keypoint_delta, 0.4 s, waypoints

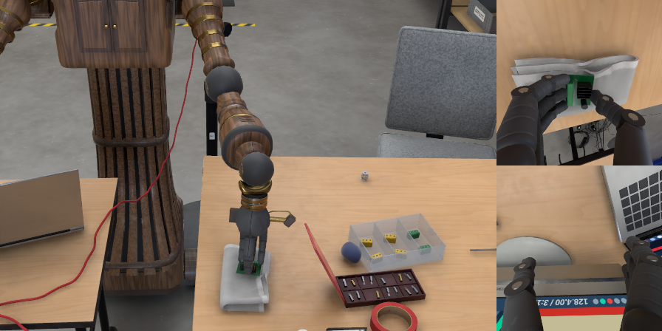R -781 971 1191, 0 100 0, 100 0 7, 126, tips 0 -75 145, 23 74 147, 0 74 147, -23 74 147. L 32 1035 1137, -3 98 -22, -14 -22 -97, 30, tips 0 24 144, 23 -22 146, 0 -24 147, -23 -23 147. Camera 1085, 1 56 83, 100 -3 0

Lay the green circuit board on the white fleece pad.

R500500500 L499510500503504514499497485t500486495i500507498m500510497r500510497
